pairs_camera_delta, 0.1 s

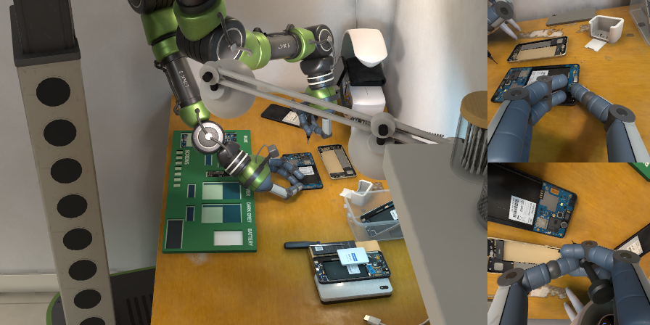R 164 -70 1792, -11 67 73, -52 -67 53, 0, tips 0 3 125, 12 0 129, -12 4 128. L 119 45 1707, 82 19 54, 21 79 -58, 4, tips 0 11 146, 12 -10 147, -12 -10 147. Base. Camera 1054, 0 -81 -58

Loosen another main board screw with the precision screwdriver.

R: position x=-2 y=+1 z=-2 rotation rx=-1.2 ry=+26.3 rz=+19.0 thumb thumb_x=+0 thumb_y=+15 thumb_z=-13 index index_x=+0 index_y=-15 index_z=-10 middle middle_x=+0 middle_y=-11 middle_z=-7 | L: position x=+0 y=+0 z=+1 rotation rx=+0.0 ry=-0.1 rz=+0.1 grip=+1 thumb thumb_x=+0 thumb_y=+1 thumb_z=+0 index index_x=+0 index_y=+0 index_z=+0 middle middle_x=+0 middle_y=+0 middle_z=-1 | base forward=+0 left=+0 turn_left=+0.0
